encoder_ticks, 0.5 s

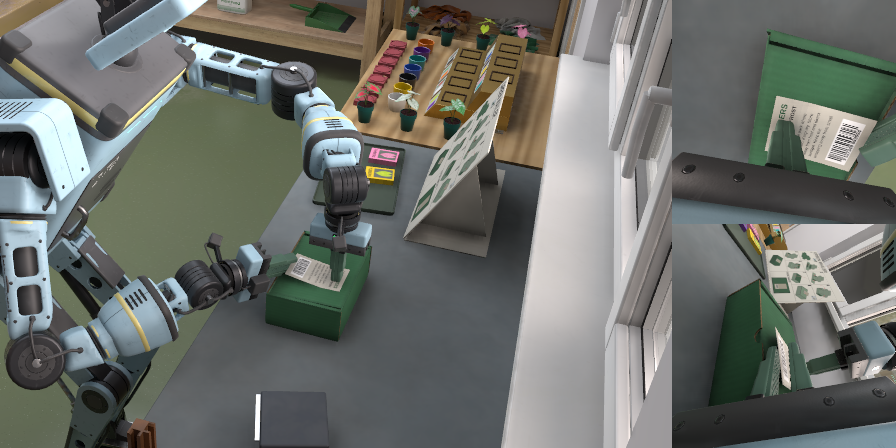R joints 43 32 -40 120 43 -24 -87, 487 -26 93, 59 80 -15, 25 0 97, 13. L joints 120 1 -101 61 95 -80 -32, 586 -20 87, 1 0 -100, -100 3 -1, 0. Torso joints 358. Base. Camera 862 -1343 1108, -18 81 -55, 96 26 8
2536,2413,1590,3408,2534,1777,1054,13,3417,2057,901,2738,3129,1135,1684,0,358,0,0,2048

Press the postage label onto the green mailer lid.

2454,2482,1673,3568,2510,1716,1118,54,3423,2065,906,2757,3131,1129,1695,0,358,0,0,2048
